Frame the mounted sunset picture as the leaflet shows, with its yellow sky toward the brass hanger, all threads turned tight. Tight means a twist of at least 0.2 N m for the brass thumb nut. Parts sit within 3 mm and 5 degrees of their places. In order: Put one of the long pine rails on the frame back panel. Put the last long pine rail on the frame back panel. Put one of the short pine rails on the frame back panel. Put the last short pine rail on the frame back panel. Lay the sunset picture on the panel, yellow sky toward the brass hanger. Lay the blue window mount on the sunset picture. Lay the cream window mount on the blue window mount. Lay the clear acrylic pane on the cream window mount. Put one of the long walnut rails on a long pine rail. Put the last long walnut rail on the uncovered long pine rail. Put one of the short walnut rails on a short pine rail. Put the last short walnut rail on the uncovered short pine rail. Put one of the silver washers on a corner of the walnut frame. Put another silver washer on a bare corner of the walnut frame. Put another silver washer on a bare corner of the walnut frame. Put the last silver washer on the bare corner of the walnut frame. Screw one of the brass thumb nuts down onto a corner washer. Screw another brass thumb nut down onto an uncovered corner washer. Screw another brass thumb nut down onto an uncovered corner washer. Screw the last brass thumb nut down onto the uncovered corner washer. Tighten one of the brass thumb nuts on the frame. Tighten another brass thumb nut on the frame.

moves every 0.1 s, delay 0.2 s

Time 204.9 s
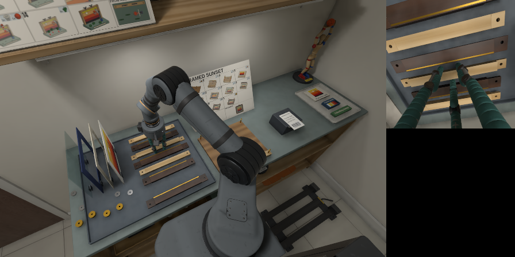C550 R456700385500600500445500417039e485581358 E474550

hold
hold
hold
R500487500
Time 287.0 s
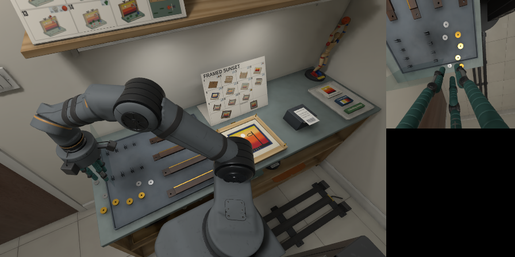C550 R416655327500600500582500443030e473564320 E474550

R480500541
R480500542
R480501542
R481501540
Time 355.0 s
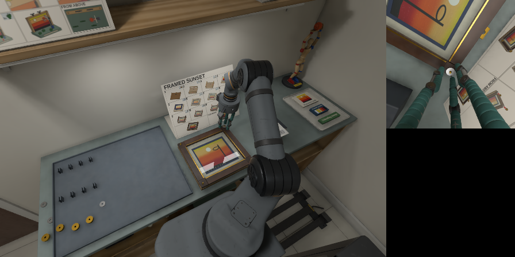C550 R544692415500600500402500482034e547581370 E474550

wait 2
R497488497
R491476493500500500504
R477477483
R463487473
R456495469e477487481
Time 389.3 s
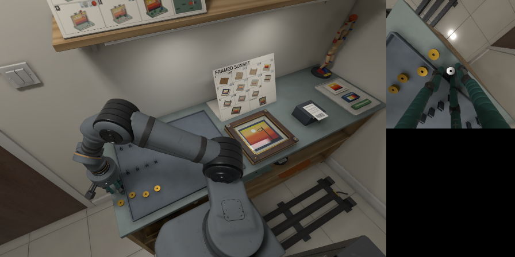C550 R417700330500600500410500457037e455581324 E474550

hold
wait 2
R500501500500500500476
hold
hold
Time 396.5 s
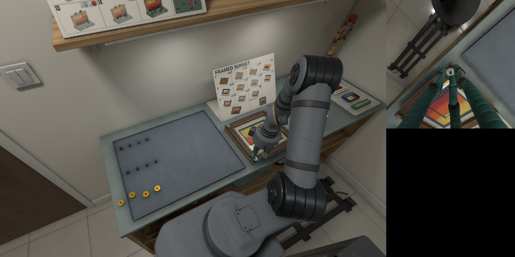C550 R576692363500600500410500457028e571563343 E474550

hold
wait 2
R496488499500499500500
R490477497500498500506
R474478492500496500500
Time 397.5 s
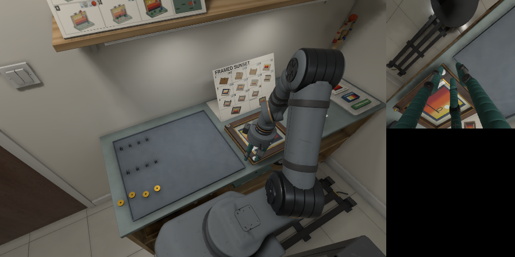C550 R565683361500600501412501452040e563555338 E474550

R448500484499492501500e466500493
R447500484499493501500e466500491
R446501484500493501500e464500490
R447500484500492501500e466503488
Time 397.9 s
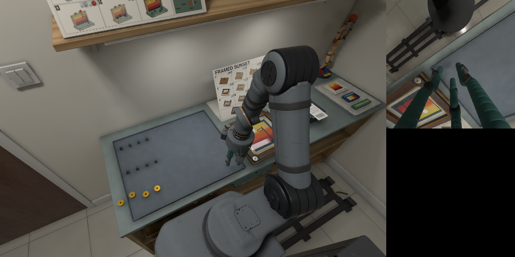C550 R542683354501600500418501442040e547553334 E474550

R447500484499492501500e468503488
R448500483499493501500e467503491
R447501484499492501500e467503492
R446500485499492501500e466503494
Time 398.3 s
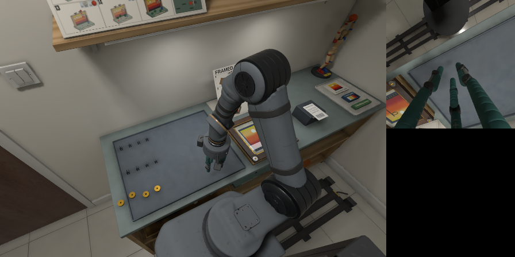C550 R520683347501600501425501433040e532554330 E474550

R447500484499493501500e467502494
R448500484500492501500e467504493
R448500484500492501500
R448500484500493501500
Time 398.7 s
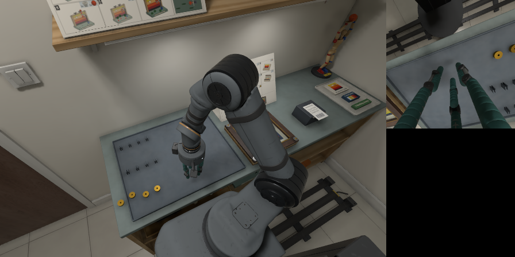C550 R497683341501600500433501426040e517555326 E474550

R448501484499493501500
R451505485499493501500
R456511487500493501500
R472518492500495501500
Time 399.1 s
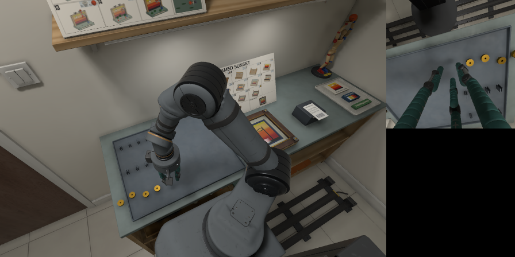C550 R474683334501600500442500418040e502558324 E474550

R487522496
R497515499
hold
hold
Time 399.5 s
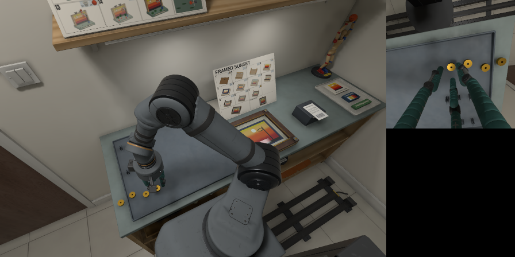C550 R461690330501600500448500415040e490565323 E474550

hold
hold
hold
R500500500
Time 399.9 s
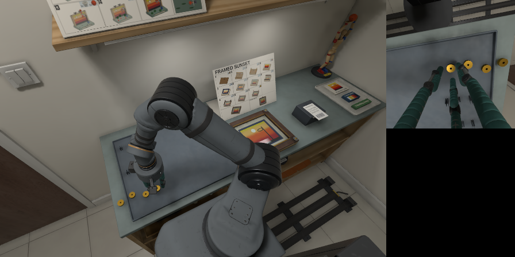C550 R461691330500600500448500415040e489566323 E474550

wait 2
R499510500
R499520500
R499520501
R500515501
R501508500
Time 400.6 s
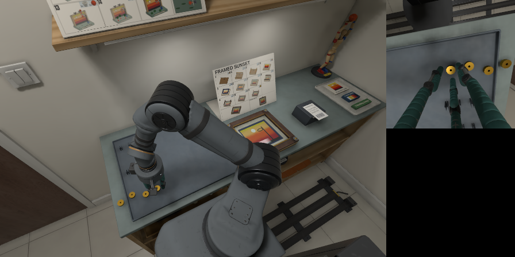C550 R460695330500600500448500415040e487569324 E474550

hold
hold
hold
hold
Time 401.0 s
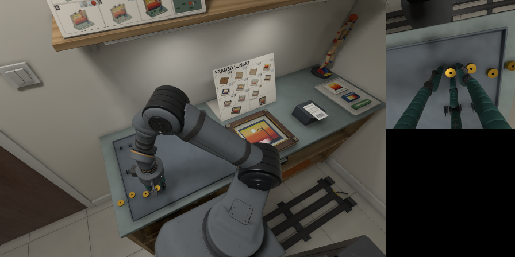C550 R460699330500600500448500415040e485572324 E474550

R500501500500500500476
hold
hold
hold
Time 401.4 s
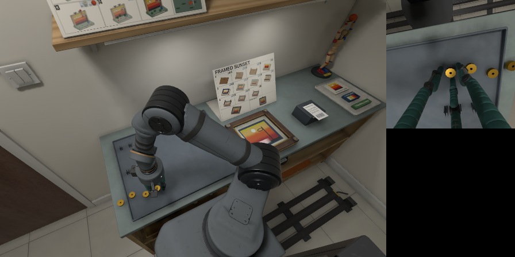C550 R460699330500600500448500415037e485572324 E474550

R500500500
hold
hold
R500486500
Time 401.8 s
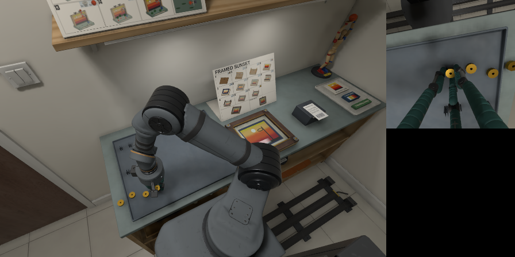C550 R460699330500600500448500415025e485572324 E474550

R502471500e517478496
R512462504500499500500e528472497
R525463509500497500500
R538477515500496499500
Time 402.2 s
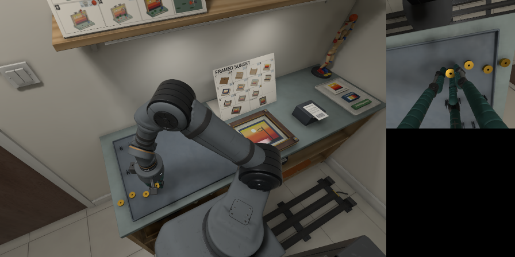C550 R461691330500600500448500414025e489568323 E474550

R548492519500496499500
R552500520500495499500
R553501520500495499500
R553500520500495499500
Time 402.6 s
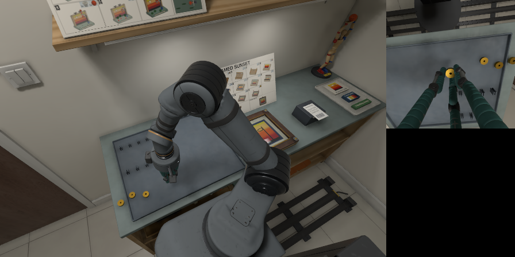C550 R479683337499600500454500411025e504558325 E474550

R552500521500495499500
R552500520500495499500
R552500520500495499500e536500508
R553500520500495499500e537501509
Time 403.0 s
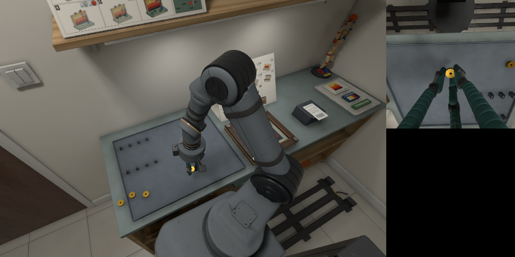C550 R502683346499600500461499408025e518555330 E474550

R553500520501495499500
R552500521501495499500
R552500521500495499500
R552500520501495499500
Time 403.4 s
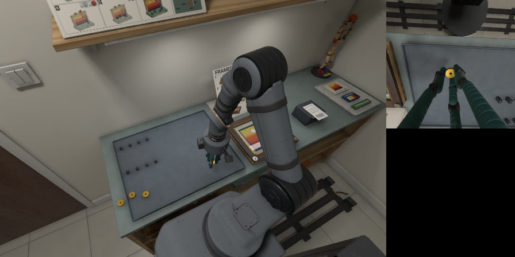C550 R525683354499600500468499405025e534555334 E474550

R553500520501495499500
R552500521501495499500
R552500521500495499500
R553500521500495499500
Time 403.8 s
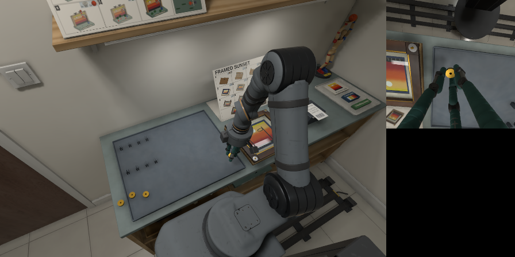C550 R548683363499600500475499403025e550555338 E474550

R553500521501495499500
R552500521501495498500
R552500521501495498500e529514502
R552499521501495499500e530516503
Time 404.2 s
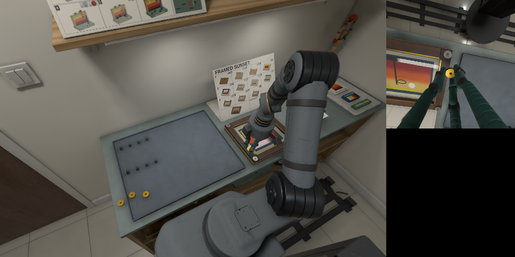C550 R571683371499600500483499401025e566559340 E474550

R552499520501495499500
R552500521501495499500
R551500522500495499500
R552500521500495499500
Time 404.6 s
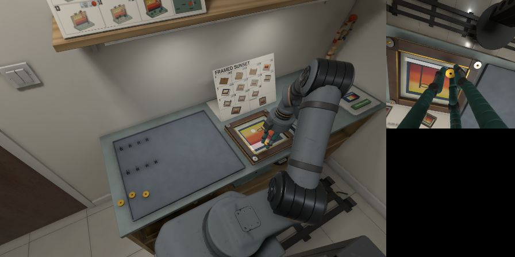C550 R594683380499600500491500400025e579565342 E474550

R552500520501495499500
R552500520501495499500
R550501520501495498500
R539505517501496498500
